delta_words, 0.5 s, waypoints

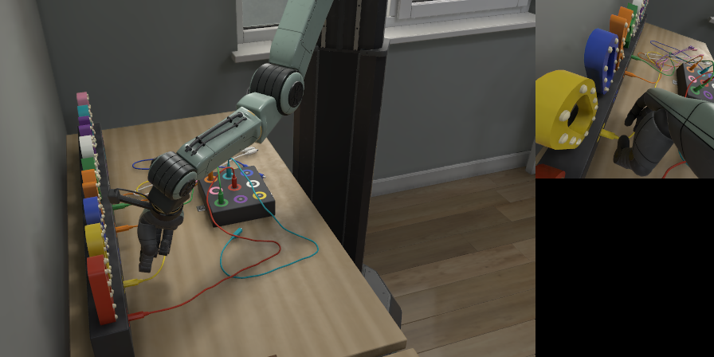R -266 760 851, -20 90 -38, -19 34 92, 10, tips 22 36 129, 23 78 131, 8 52 88, -14 48 78. Base. Camera 840, 0 53 85, 100 1 0

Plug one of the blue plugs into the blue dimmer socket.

R right 5 up 2 away 2 tipaway 0 open 1t500500500i500500500m500500501r500500502 B500500500
